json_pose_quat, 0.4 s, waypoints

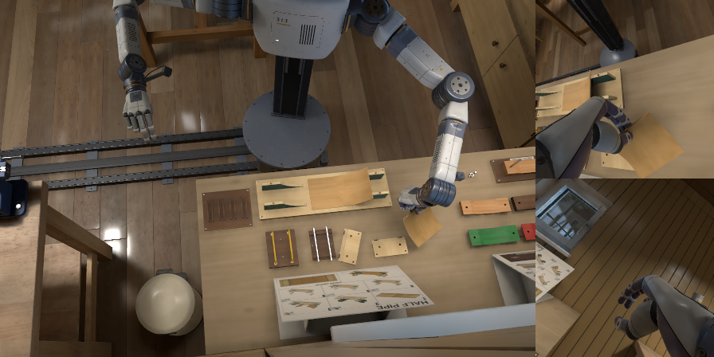R 538 -381 332, 73 29 -62, 57 22 79, 22, tips 15 28 124, 24 65 125, 6 65 125, -10 40 66, -22 39 59. L 581 465 113, 33 30 -90, 66 60 45, 0, tips 15 -40 124, 23 -55 125, 7 -53 124, -10 -42 56, -22 -42 51. Base. Camera 1064 22 1528, -35 -4 -94, -13 99 1
{"right": {"position": [0.538, -0.381, 0.332], "rotation": [0.244, 0.506, 0.743, 0.364], "gripper": 0.022, "thumb": [0.015, 0.028, 0.124], "index": [0.024, 0.065, 0.125], "middle": [0.006, 0.065, 0.125], "ring": [-0.010, 0.040, 0.066], "little": [-0.022, 0.039, 0.059]}, "left": {"position": [0.581, 0.465, 0.113], "rotation": [0.093, 0.395, 0.890, 0.209], "gripper": 0.000, "thumb": [0.015, -0.040, 0.124], "index": [0.023, -0.055, 0.125], "middle": [0.007, -0.053, 0.124], "ring": [-0.010, -0.042, 0.056], "little": [-0.022, -0.042, 0.051]}, "base": [0.000, 0.000, 0.000]}

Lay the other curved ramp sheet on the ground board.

{"right": {"little": [-0.021, 0.039, 0.059]}, "left": {"position": [0.578, 0.316, 0.153], "rotation": [0.055, 0.239, 0.947, 0.209], "thumb": [0.016, -0.050, 0.120], "index": [0.023, -0.050, 0.123], "middle": [0.006, -0.049, 0.123], "ring": [-0.011, -0.042, 0.056], "little": [-0.021, -0.042, 0.051]}}
